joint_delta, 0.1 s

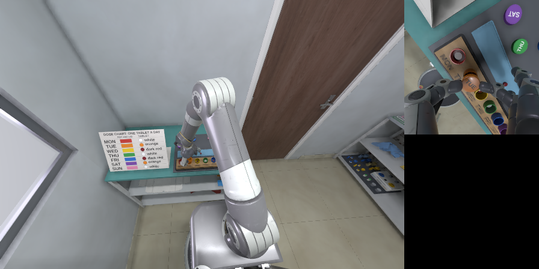R joints -16 42 8 115 -23 23 67, 520 192 77, 7 1 -100, 83 -56 5, 32, tips 0 -30 159, 30 94 176, 0 25 161, -30 96 176. Torso joints 874. Base. Camera 18 151 920, 65 -7 -76, -10 -100 0

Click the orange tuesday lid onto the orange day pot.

R558502527559533342514485t500513494m500480490r500501500 B500500500
